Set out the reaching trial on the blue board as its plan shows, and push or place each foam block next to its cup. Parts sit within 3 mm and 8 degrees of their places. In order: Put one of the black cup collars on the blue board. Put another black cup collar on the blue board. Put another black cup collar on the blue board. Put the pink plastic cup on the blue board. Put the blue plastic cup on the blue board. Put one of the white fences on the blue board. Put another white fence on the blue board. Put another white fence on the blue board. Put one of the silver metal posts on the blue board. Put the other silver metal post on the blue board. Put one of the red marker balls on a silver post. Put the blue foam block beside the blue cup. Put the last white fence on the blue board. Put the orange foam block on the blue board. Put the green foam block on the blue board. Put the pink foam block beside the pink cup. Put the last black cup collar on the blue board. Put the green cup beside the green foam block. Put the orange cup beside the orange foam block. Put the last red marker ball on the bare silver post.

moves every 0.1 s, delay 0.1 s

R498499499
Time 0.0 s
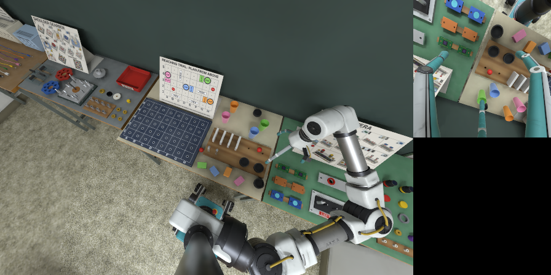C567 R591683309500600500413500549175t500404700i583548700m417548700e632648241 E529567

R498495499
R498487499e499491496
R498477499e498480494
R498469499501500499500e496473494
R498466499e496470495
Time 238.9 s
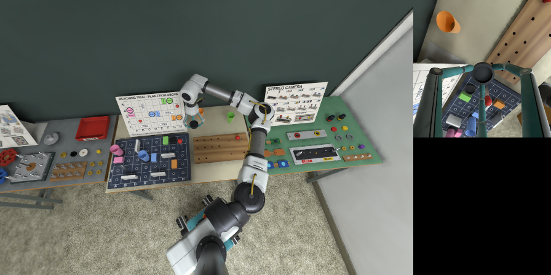C562 R477715386500600500518501402050t500471698i528516699m472516699e563652359 E464562

R468499430500483500500
R471498429500484500500e480499505
R474499428500484500500e479498504
R477499427499484500500
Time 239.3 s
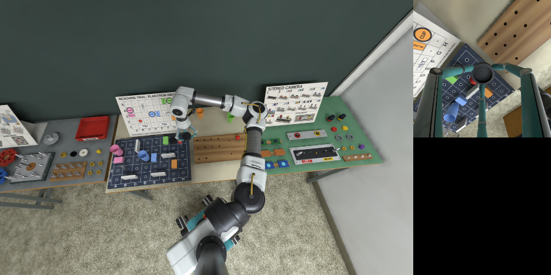C562 R467715364500600501536501407050t500471698i528516699m472517699e556652361 E464562

R481502426499484500500
R485508426499484500500
R489521438499486500500i478489494m523489494
R493538458499489500500
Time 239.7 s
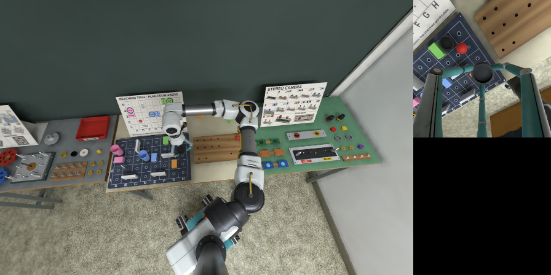C562 R461718342500600501552501415050t500471698i528516699m472517699e547653363 E464562

R497551478
R500554491
R501549496e504521499
R500541498
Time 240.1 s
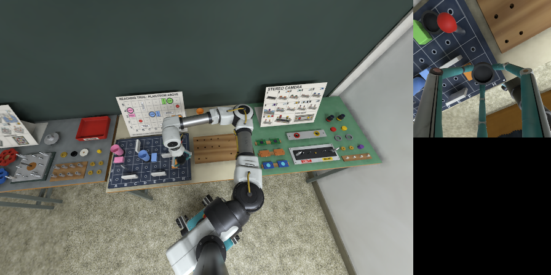C562 R460733334500600500558500419050t500471698i528516699m472517699e543660363 E464562

R500531499i477490494
R500521499
R500513499
hold
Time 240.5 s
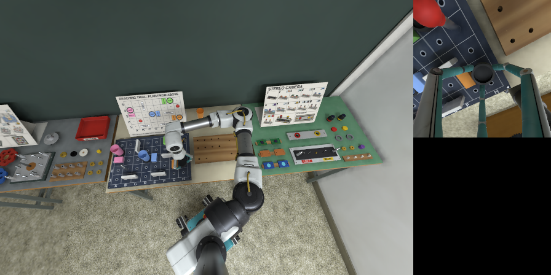C562 R460742334500600500558500419050t500471698i528517699m472517699e544664363 E464562

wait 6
R500499499
hold
hold
R499499500
R498499501
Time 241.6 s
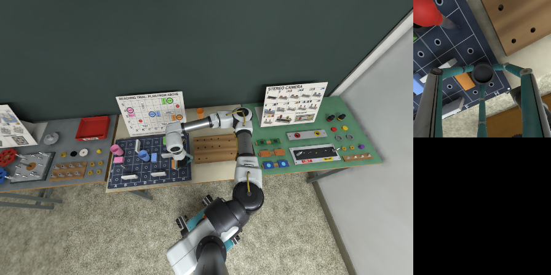C562 R460744334500600500558500419050t500471698i528517699m472517699e544665363 E464562

R498500502
R498501501
R499503500
R500504499t500513497i476490493m523489493
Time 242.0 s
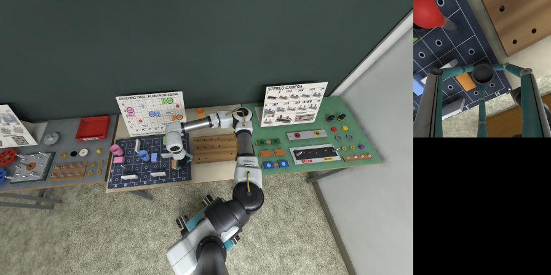C562 R460744335500600500558500419050t500471698i528517699m472517699e544665363 E464562

R500504498
R500505498
R500505498
R500506498
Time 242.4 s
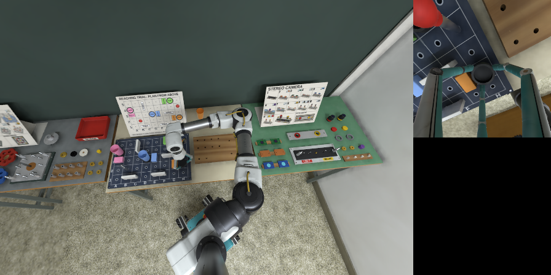C562 R460746335500600500558500419050t500471698i528517699m472517699e544666362 E464562

R500505499
R500505499
R500504499
R500503498
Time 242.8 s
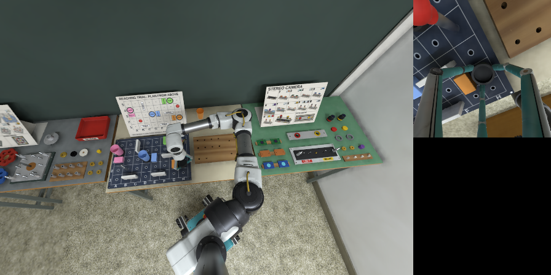C562 R460748335500600500558500419050t500471698i528517699m472517699e544667362 E464562

R500502498
hold
Rt500512498i477490494m524490494
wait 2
R500499499t500506499i488495498m512495498
Rt500500499i499500500m500500501
Rt500499500i501500500m499500500
R500499499t500499500i501501500m499501500
Rt500498500i501501500m499501499
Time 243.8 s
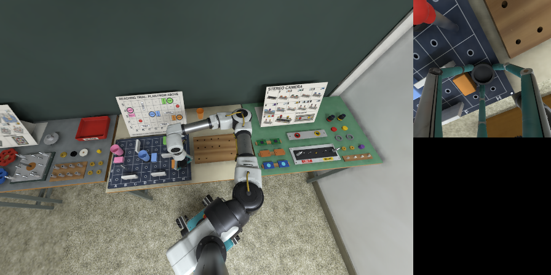C562 R460749335500600500558500419055t500469699i530518699m469518700e544667362 E464562

R499498499t500497500i502501500m498501500
R499495499t500490500i507504500m494504500
R499490499i506503500m494503500
R500479499m497502500
R500468500t500498500m499500500
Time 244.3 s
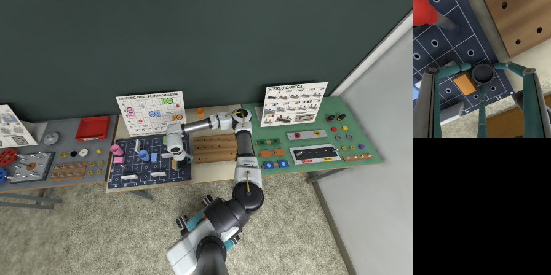C562 R460748335500600500558500419069t500460699i535521699m464521699e544667362 E464562

R500454504
R500445511
R502439522t500499501e512471501
R504440532
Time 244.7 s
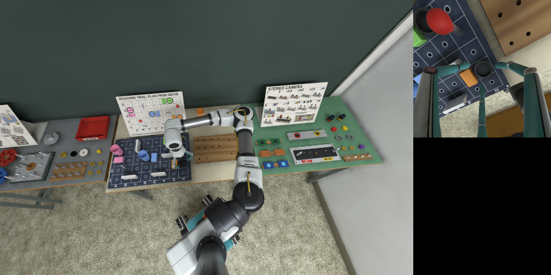C562 R460735336500600500558500419071t500458699i536522699m463521699e544661363 E464562

R507445543
R510452551
R515460557
R519467561
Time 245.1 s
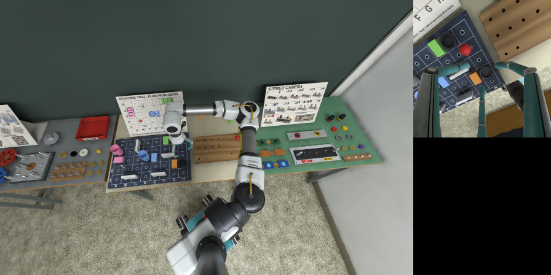C562 R462717349500600500558500419072t500457700i536522699m463521699e549653363 E464562

R524473562
R528478563
R532483562
R535486561
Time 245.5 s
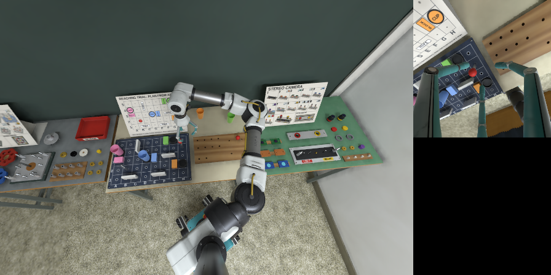C562 R469708369500600499558499419072t500457700i536522699m463521699e556650361 E464562

R540489559e525495493
R543492557
R547494555
R549496552
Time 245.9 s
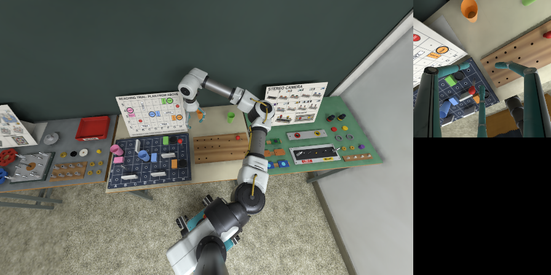C562 R481705388500600499558499419072t500457700i536522699m463521699e563648359 E464562

R553497549
R555498546
R559498542
R561499538
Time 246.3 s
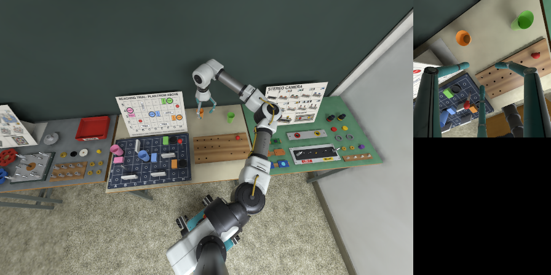C562 R497704405500600499558500419072t500457700i536522699m463521699e570649357 E464562

R564501534
R566503529
R567508522
R567515515
